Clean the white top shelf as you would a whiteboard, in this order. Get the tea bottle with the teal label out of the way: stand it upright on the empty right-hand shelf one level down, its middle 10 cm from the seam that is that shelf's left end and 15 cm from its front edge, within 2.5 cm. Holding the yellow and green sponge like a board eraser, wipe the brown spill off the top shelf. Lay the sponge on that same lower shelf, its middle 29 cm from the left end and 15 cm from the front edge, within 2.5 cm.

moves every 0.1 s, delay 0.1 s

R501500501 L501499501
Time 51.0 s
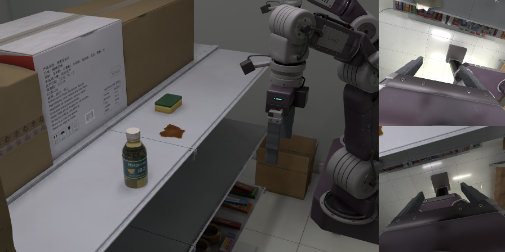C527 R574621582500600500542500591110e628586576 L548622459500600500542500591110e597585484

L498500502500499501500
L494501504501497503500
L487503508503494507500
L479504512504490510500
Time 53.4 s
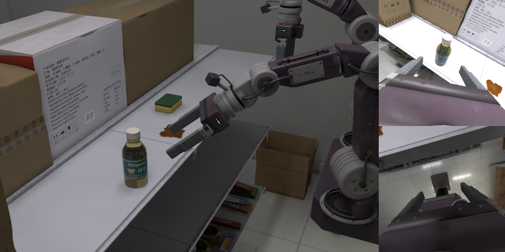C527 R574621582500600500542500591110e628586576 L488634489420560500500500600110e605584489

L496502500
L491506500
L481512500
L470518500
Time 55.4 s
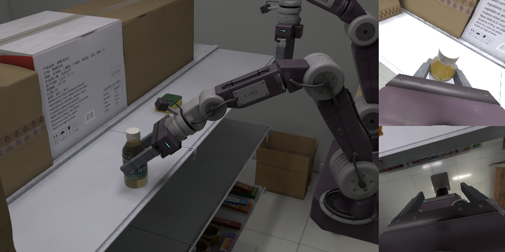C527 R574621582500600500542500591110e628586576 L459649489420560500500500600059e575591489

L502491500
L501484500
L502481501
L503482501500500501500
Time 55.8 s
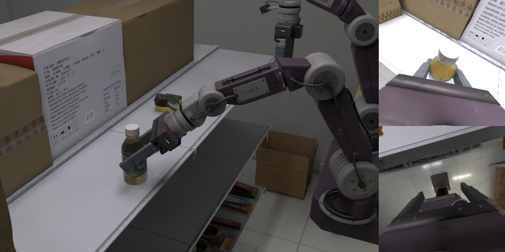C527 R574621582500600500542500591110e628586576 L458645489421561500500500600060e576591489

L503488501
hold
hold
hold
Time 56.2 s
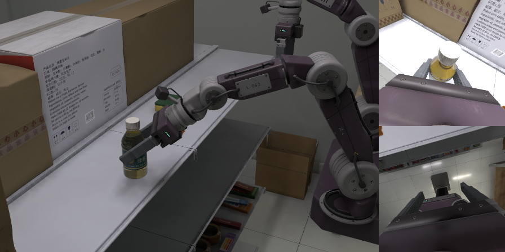C527 R574621582500600500542500591110e628586576 L459642489420560500500500600060e576590489

L502498500
R500500501500500501500 L504497500
R494503502501500503500 L512496500500500499500
R484507504503501505500 L523495499500499498500
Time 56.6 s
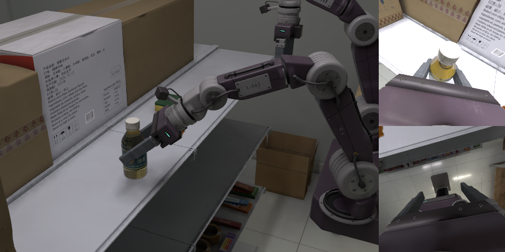C527 R572622582498600500542500591110e628586576 L460642489421561500500500600060e578590489

R468512507504501509500 L539494498500499496500
R455515510506501513500 L551496498500500495500
R449517512507501515500 L556503499500500494500
R447516512507501516500 L556512502500500493500
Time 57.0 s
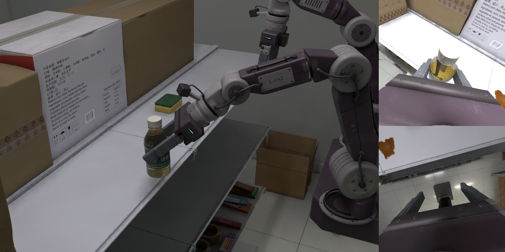C527 R554628586483598509544500590110e624587576 L479642488424565499499500600060e594585489

R445516511507501516500 L549525506500501493500
R444515511507501516500 L541536510500503494500
R444514512507501516500 L531545513500504495500
R443513512508501516500 L523549516500504496500
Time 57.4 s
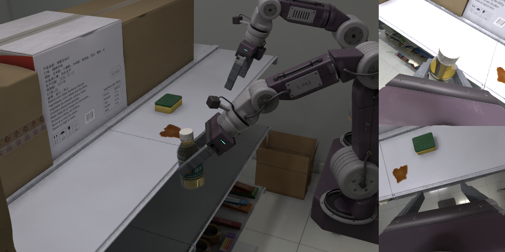C527 R531635591464591519545500589110e617590575 L497656491429570502503500600060e604584489

R443513511508501516500 L517551519500505497500
R444512511508501517500 L513551520500505498500
R447510511507501516500 L510550523500506498500
R452508509507500514500 L507549527500507498500
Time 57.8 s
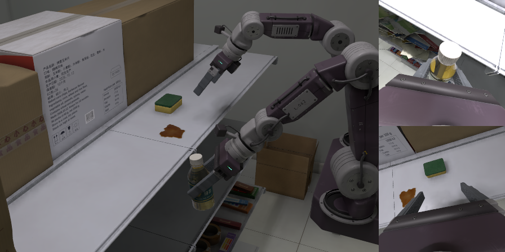C527 R507641595446579529547500588110e607595575 L501679499431572507510500599060e594585490

R464505507505500511500 L504548530500508499500
R478503505503500508500 L502546533501509500500
R491499503502500505500 L499542537501509502500
L497539540501510503500
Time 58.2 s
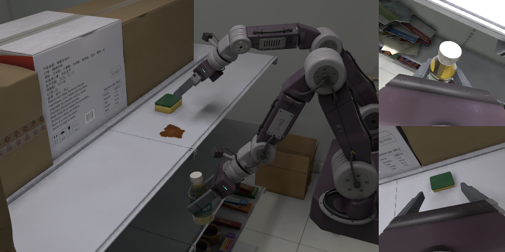C527 R495644597438571533547500588110e602598574 L501699512432572515522500598060e573592496

R503498501 L493536542501511503500
L490532544502511503500
L487528547502510504500
L484525548502509505500
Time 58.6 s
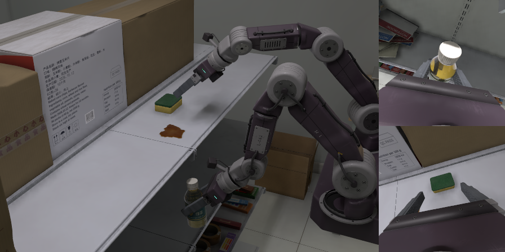C527 R496643597438571534547500588110e602598574 L496714531432568526536500593060e557606508

L481522549502509504500
L480519549502509504500
L479516549502508504500
L477515548502507503500
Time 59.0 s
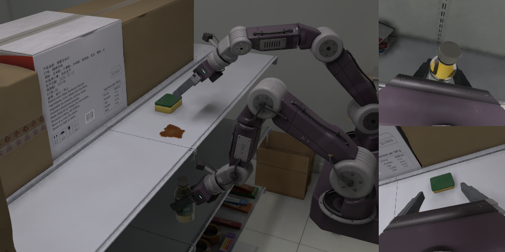C527 R495643598438571533547500588110e602598574 L487724552432564536547500588060e551619518

L477516546502506502500
L479517542501505502500
L483520534501504502500
L487522526501503502500
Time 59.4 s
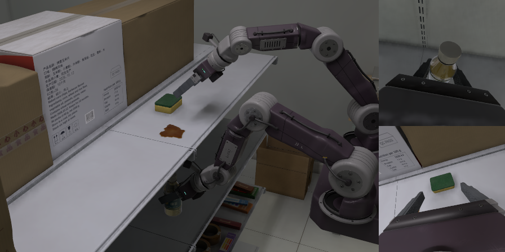C527 R495643598438571533547500588110e602598574 L478733569433561542553500585060e548633526

L492521515501502501500
L497518508
L500512503
L501507501
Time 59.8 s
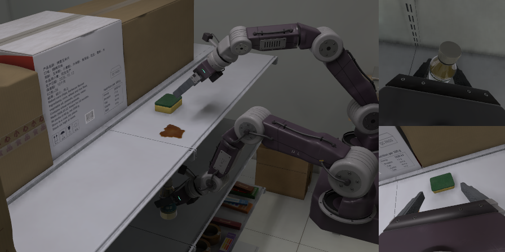C527 R495643598438571533547500588110e602598574 L475741574433560544555500584060e546644528

L501502500
hold
hold
hold
